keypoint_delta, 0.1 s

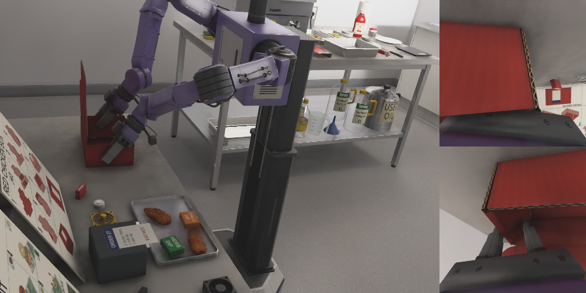R -338 699 1516, -60 79 -8, 32 15 -93, 41. L -269 728 1307, -56 75 -35, 31 -20 -93, 22. Base. Camera 1603, 6 44 90, 99 -13 0

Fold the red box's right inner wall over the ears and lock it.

R493516498496495497493496505 L497511500496502514510495473 B500500500
